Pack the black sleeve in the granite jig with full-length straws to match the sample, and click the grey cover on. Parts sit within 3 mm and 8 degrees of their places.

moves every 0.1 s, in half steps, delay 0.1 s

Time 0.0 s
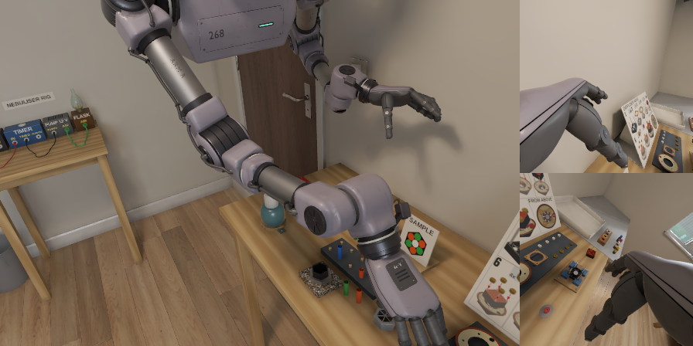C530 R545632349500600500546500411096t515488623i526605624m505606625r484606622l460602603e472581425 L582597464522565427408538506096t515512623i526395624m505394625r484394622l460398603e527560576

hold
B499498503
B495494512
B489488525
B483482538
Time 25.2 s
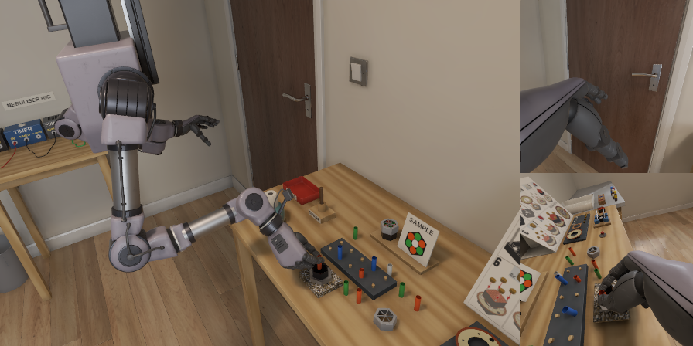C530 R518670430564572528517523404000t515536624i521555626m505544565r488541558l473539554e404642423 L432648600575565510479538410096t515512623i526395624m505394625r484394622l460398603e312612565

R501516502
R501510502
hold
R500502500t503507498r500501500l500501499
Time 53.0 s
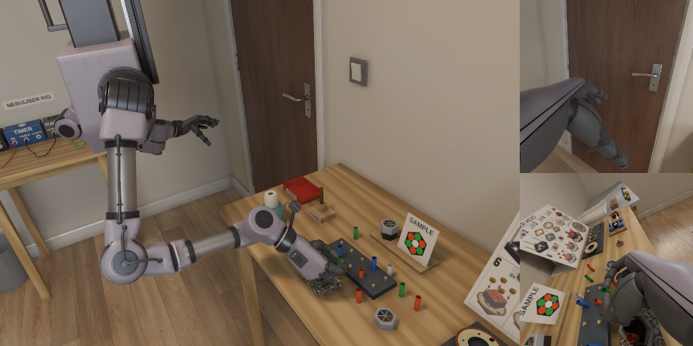C530 R532663421578550538528526408000t515535608i522555609m505544567r488541560l473539555e410634403 L432648600575565510479538410096t515512623i526395624m505394625r484394622l460398603e312612565

R501500502
hold
hold
hold
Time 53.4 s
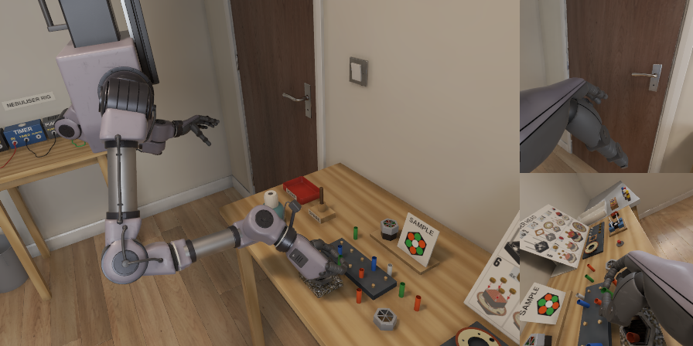C530 R532663421578550538528526408000t515535608i522555609m505544567r488541560l473539555e410634403 L432648600575565510479538410096t515512623i526395624m505394625r484394622l460398603e312612565

R491500504503500500500
R477500509
R460502517506500498500
R452506522506500498500
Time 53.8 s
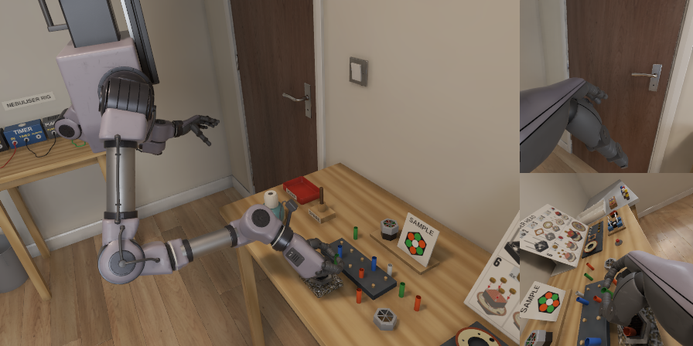C530 R527663423578549539528528408000t515535608i522555609m505544567r488541560l473539555e406633403 L432648600575565510479538410096t515512623i526395624m505394625r484394622l460398603e312612565

R455506523506500498500
R466510517504500499500
R481516509
R491524504502500499500
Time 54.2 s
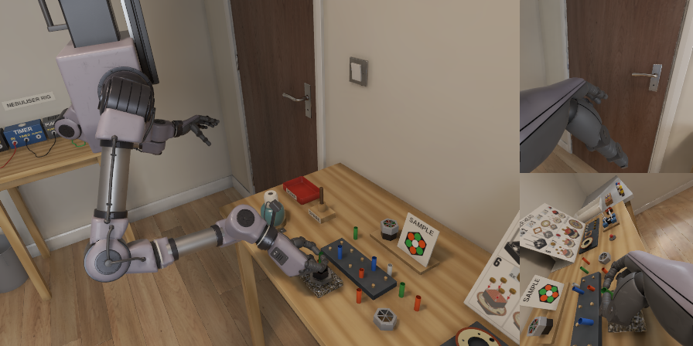C530 R520665427578547540528531409000t515535608i522555609m505544567r488541560l473539555e398634406 L432648600575565510479538410096t515512623i526395624m505394625r484394622l460398603e312612565

R497530500
R499532498
R500528497
R499526496
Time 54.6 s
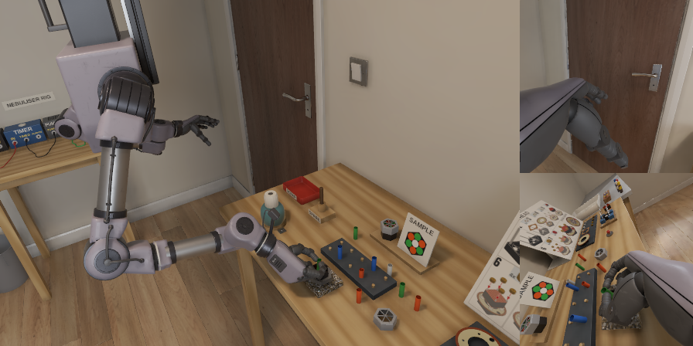C530 R520672427579547540528531409000t515535608i522555609m505544567r488541560l473539555e397635409 L432648600575565510479538410096t515512623i526395624m505394625r484394622l460398603e312612565

R498520494
R498516494
R501512494
hold
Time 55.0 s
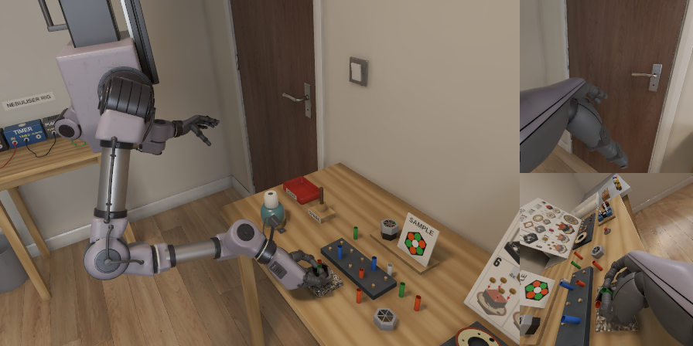C530 R519675426579547540528531409000t515535608i522555609m505544567r488541560l473539555e397635409 L432648600575565510479538410096t515512623i526395624m505394625r484394622l460398603e312612565

R500502500
hold
hold
hold
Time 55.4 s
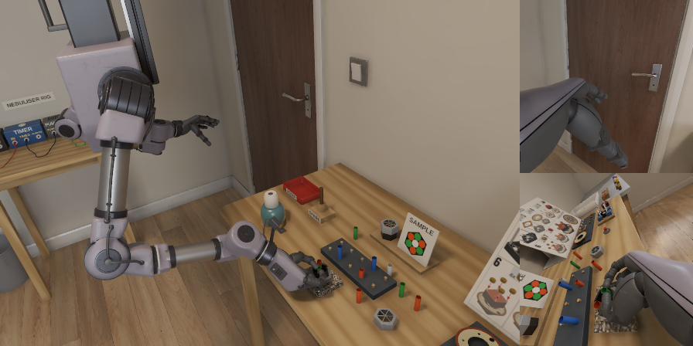C530 R519675426579547540528531409000t515535608i522555609m505544567r488541560l473539555e397635409 L432648600575565510479538410096t515512623i526395624m505394625r484394622l460398603e312612565

Rt500501500i500499500
Rt499500500i500499500
Rt500499500i500501500
hold
Rt501499500i500502500
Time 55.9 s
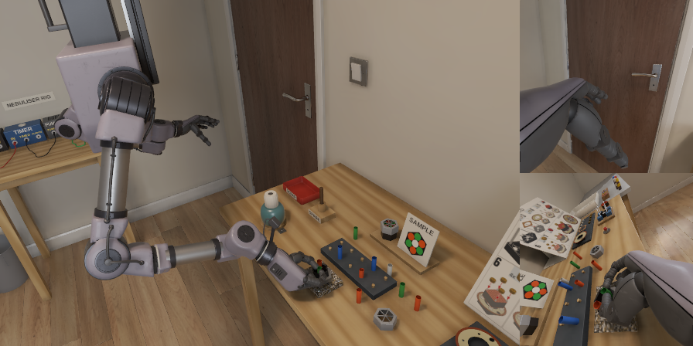C530 R519675426579547540528531409001t514534608i522556610m505544567r488541560l473539555e397635409 L432648600575565510479538410096t515512623i526395624m505394625r484394622l460398603e312612565

Rt500498500
Rt500495500i500505500
Rt500496500m500500501r500500501
Rt500498500i500504500m500500504r500499503l500499503
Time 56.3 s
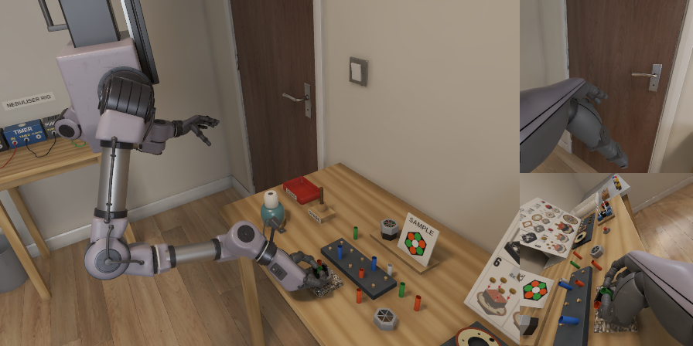C530 R519675426579547540528531409006t515531608i522560610m505544567r488541560l473539555e397635409 L432648600575565510479538410096t515512623i526395624m505394625r484394622l460398603e312612565

Rm500500505r500499504l500499504
Rt501501500m500500504r500499504
Rm500500503
Rr500500502l500500501
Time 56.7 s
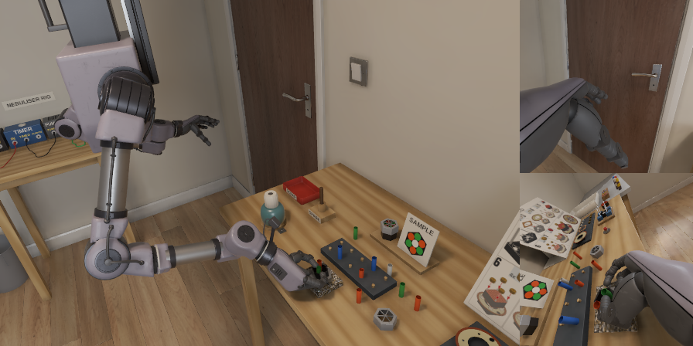C530 R519675426579547540528531409008t515530608i522562610m505544572r489540565l473538558e397635409 L432648600575565510479538410096t515512623i526395624m505394625r484394622l460398603e312612565

hold
hold
R500494500
R502486499
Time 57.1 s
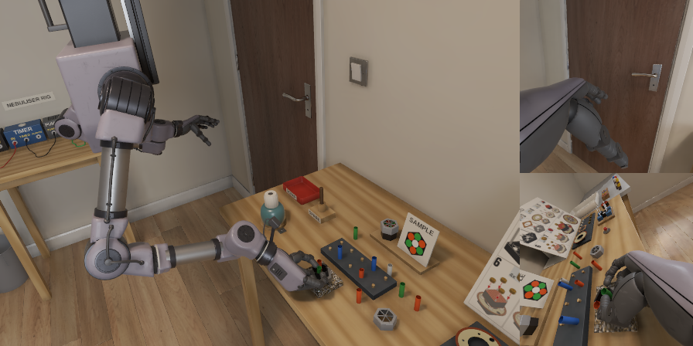C530 R519675426579547540528531409007t516531608i522562610m505544574r489540566l473538559e397635409 L432648600575565510479538410096t515512623i526395624m505394625r484394622l460398603e312612565

R510474500
R517464500
R528456502
R536456501
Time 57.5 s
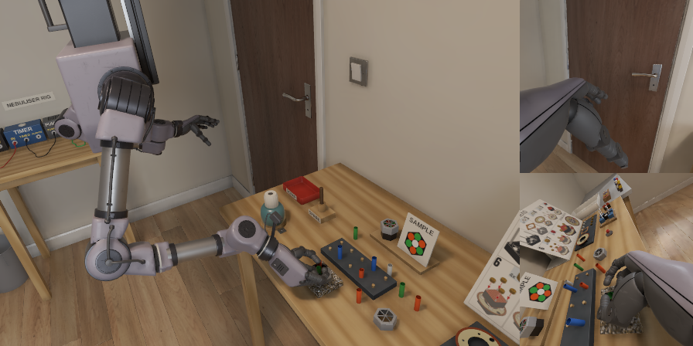C530 R522669425579547540528531409007t516531608i522562610m505544574r489540566l473538559e400635407 L432648600575565510479538410096t515512623i526395624m505394625r484394622l460398603e312611565

R534466503
R526478501
R513490501
hold
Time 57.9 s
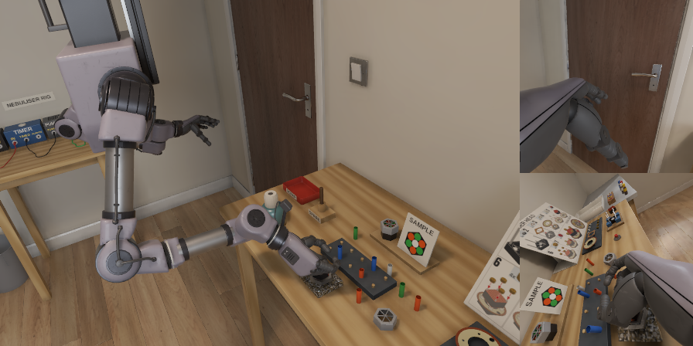C530 R528663426579547540528531409007t516531608i522562610m505544574r489540566l473538559e406635406 L432648600575565510479538410096t515512623i526395624m505394625r484394622l460398603e312611565

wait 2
Rt500499501i500502502
Rt499492508i500510510
Rt499478516i502525516
Rt500468514i503535512
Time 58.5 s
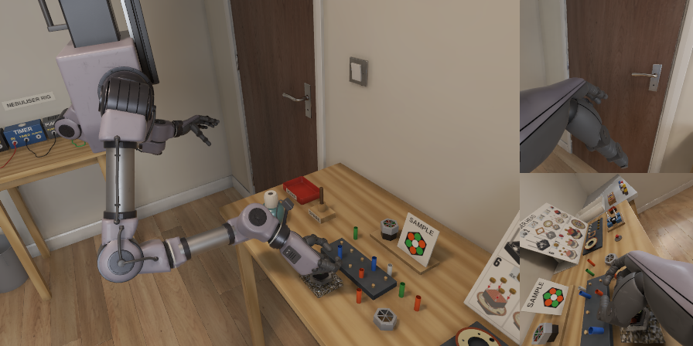C530 R528663426579547540528531409016t515526614i523570618m505544574r489540566l473538559e406635406 L432648600575565510479538410096t515512623i526395624m505394625r484394622l460398603e312612565

Rt500466505i502528503
Ri502516498
Rt500490498
hold
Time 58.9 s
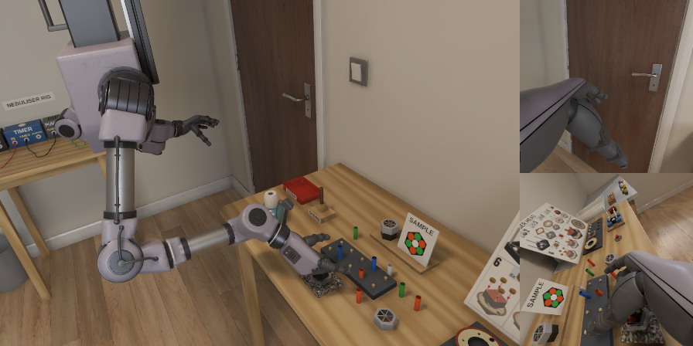C530 R528663426579547540528531409070t515489623i526604625m505544574r489540566l473538559e406635406 L432648600575565510479538410096t515512623i526395624m505394625r484394622l460398603e312612565

hold
R503498500500500503500t500507502i500498501
R507498500498500504500t500510501i499495501
R516496498495500506500t500512501i499492501
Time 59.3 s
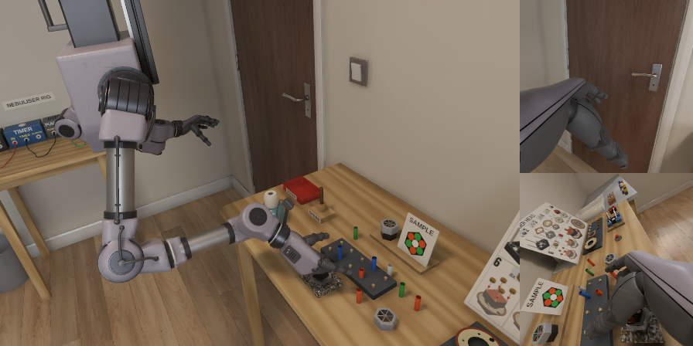C530 R529663426578548540528531409064t515494624i526603625m505544574r489540566l473538559e407635406 L432648600575565510479538410096t515512623i526395624m505394625r484394622l460398603e312612565

R520494498494498509500t500511500i499490500
R524494500494498509500t500511500i499490500
R525494497493498510500t500511500i499490500
R526496498494500512500t500511500i499490500
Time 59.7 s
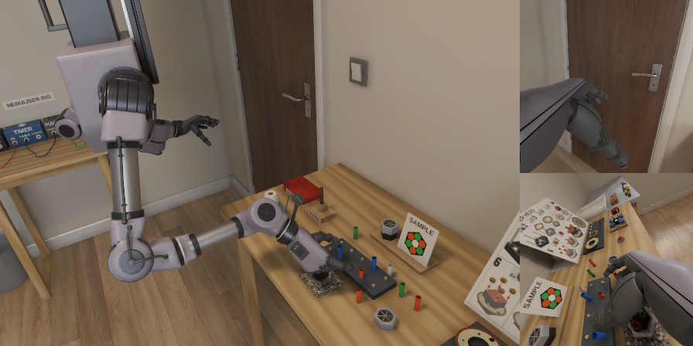C530 R533662425574555539527528408043t515508624i524589626m505544574r489540566l473538559e413637407 L432648600575565510479538410096t515512623i526395624m505394625r484394622l460398603e312612565

R528496497492500513500t500511500i499490500
R526500498491498511500t500510500i499490500
R524502500493498510500t500508500i499490500
R525502497493498510500t500507500i499489500
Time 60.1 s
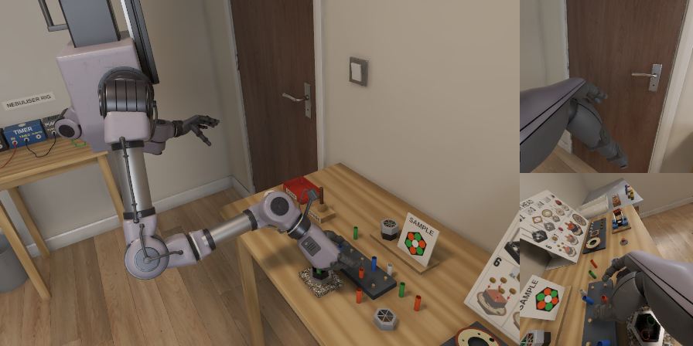C530 R539662425569563536526526407024t515521624i523576626m505544574r489540566l473538559e421638411 L432648600575565510479538410096t515512623i526395624m505394625r484394622l460398603e312612565

R526502498493498510500t500507500i499489500
R528502497491500511500t500502499i499495499r500500499
R526504498494500512500t500499500i500499500r500500501
R526504498494498512500t500501500i500499500r500500501
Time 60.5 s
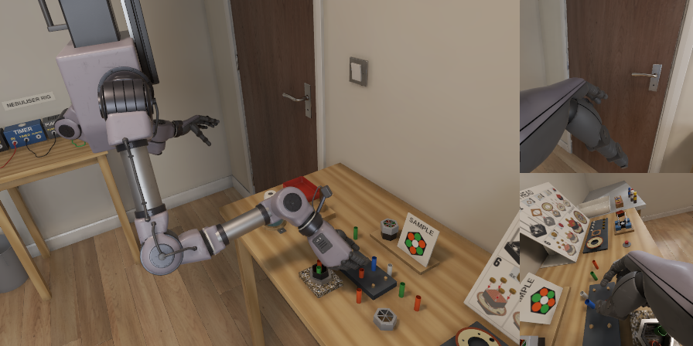C530 R544663424563570533524523406015t515525624i522567625m505544574r489540566l473538559e429639415 L432648600575565510479538410096t515512623i526395624m505394625r484394622l460398603e312612565

R525506497491498511500t501503500i500497500r500500499
R526506498491498511500t500501500i500499500r500500499
R526508498493500510500t500501500i500499500
R528506497493500510500t500505499i500495499m500500499r500500499l500500499
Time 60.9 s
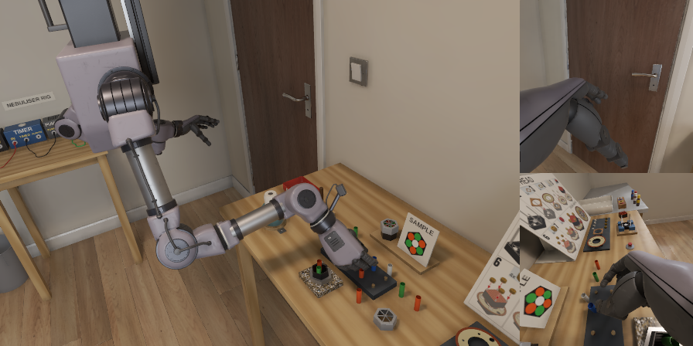C530 R549665424557577530524520405013t515527624i522566625m505544574r489540566l473538559e436640419 L432648600575565510479538410096t515512623i526395624m505394625r484394622l460398603e312612565

R526508498494498512500t500501500i500499500m500500501r500500501l500500501
R526510498494498512500i500501500m500500501r500500501
R525512497493500510500
R525514497493500510500
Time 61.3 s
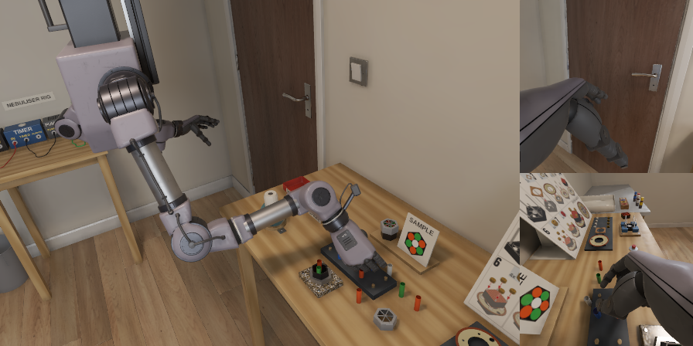C530 R555667423550583527523517404011t515528624i522565625m505544574r489540566l473538560e444639425 L432648600575565510479538410096t515512623i526395624m505394625r484394622l460398603e312612565

R523514498493498510500t500499500
R517510500495498506500
R510506500496500505500
R507506500
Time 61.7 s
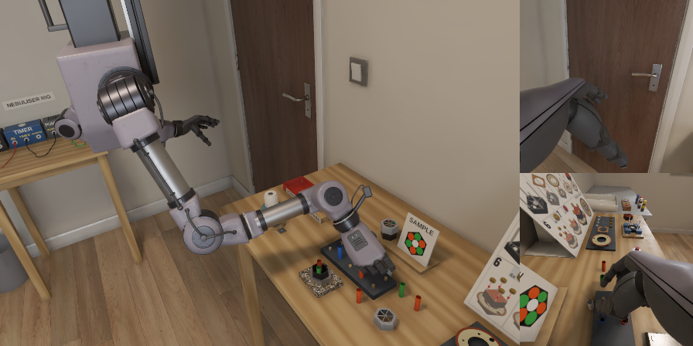C530 R558669423544586524523515404012t515527624i522565625m505544574r489540566l473538560e450638428 L432648600575565510479538410096t515512623i526395624m505394625r484394622l460398603e312612565

hold
R503502498
R502502499
hold
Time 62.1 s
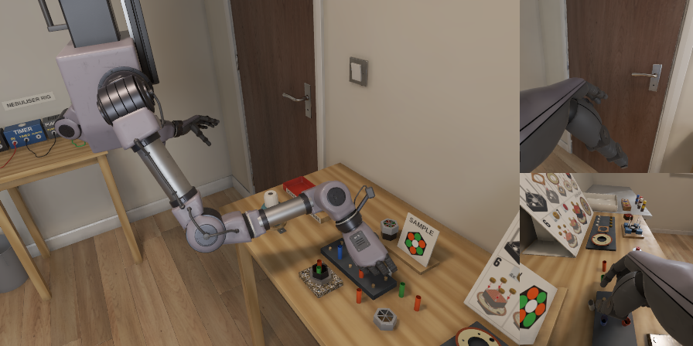C530 R559670422544587523523514404012t515527624i522565625m505544574r489540566l473538560e451638429 L432648600575565510479538410096t515512623i526395624m505394625r484394622l460398603e312612565

hold
hold
R504504505
R505512511
R509520519
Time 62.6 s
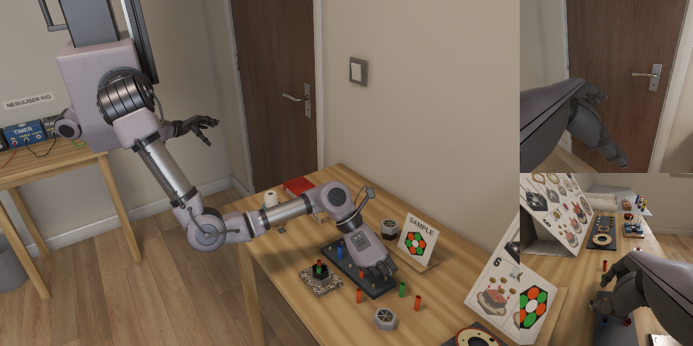C530 R560671423544587523523514404012t515527624i522565625m505544574r489540566l473538560e451638430 L432648600575565510479538410096t515512623i526395624m505394625r484394622l460398603e312612565

R511526522
R511526519
R508522514
R506514508
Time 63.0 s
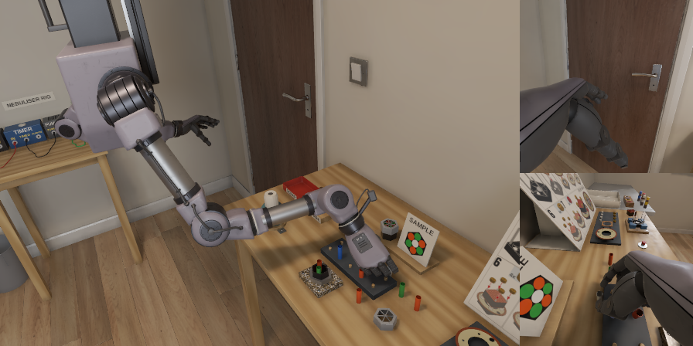C530 R562676427544587523523514404012t515527624i522565625m505544574r489540566l473538560e453638435 L432648600575565510479538410096t515512623i526395624m505394625r484394622l460398603e312612565

R502508503
hold
hold
Rt500501500
Rt500505500i500496500
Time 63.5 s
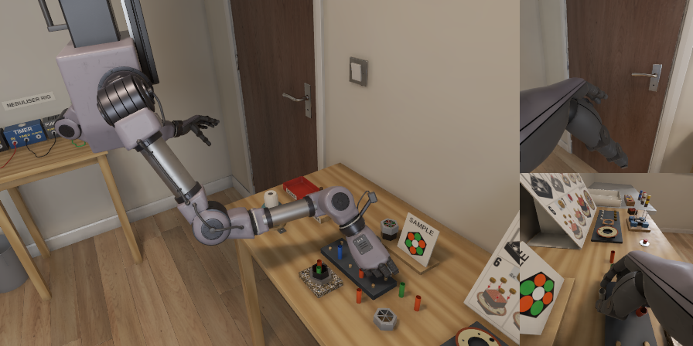C530 R562677428544587523523514404012t515527624i522565625m505544574r489540566l473538560e453639436 L432648600575565510479538410096t515512623i526395624m505394625r484394622l460398603e312612565

hold
Rt500504500i500496500
Rt500504500i500496500
Ri500496500
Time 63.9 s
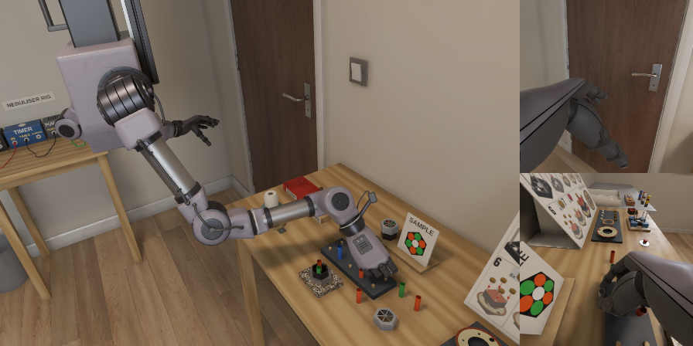C530 R562677428544587523523514404004t515533624i522561625m505544574r489540566l473538560e453639436 L432648600575565510479538410096t515512623i526395624m505394625r484394622l460398603e312612565

Rt500504500i500496500
Rt500504500i500496500
Rt500501500i500499500
Rt501505498i500495498m500500498r500500498l500500498
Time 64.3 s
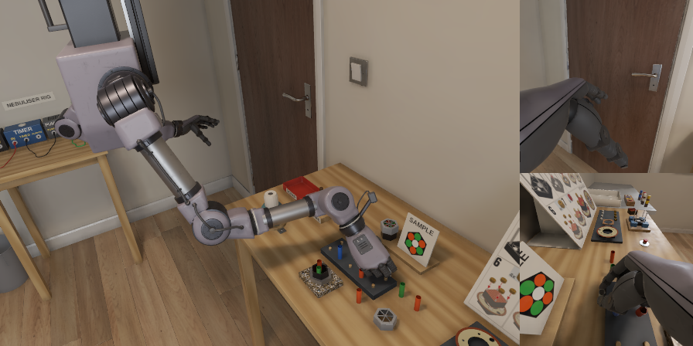C530 R562677428544587523523514404001t515535625i521558626m505544574r489540566l473538560e453639436 L432648600575565510479538410096t515512623i526395624m505394625r484394622l460398603e312612565

Ri500494497m500500497r500500497
Rt501507498i500493498m500500497r500500497l500500497
Rm500500497r500500497
Rm500500497r500500497l500500498
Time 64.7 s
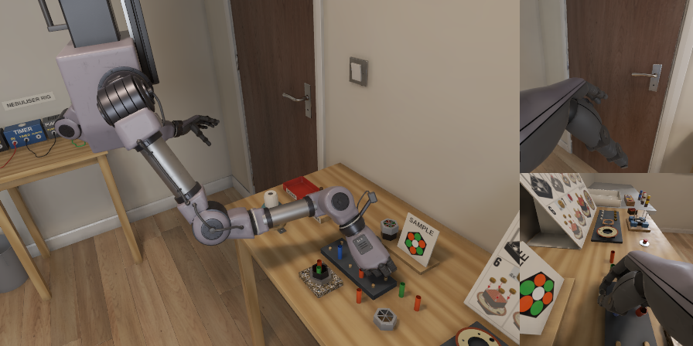C530 R562677428544587523523514404000t515536624i521557625m505544571r489540563l473538557e453639436 L432648600575565510479538410096t515512623i526395624m505394625r484394622l460398603e312612565

Rm500500497r500500497l500500498
Rm500500497r500501497l500500498
R500494500
R500484500m500500497l500501498
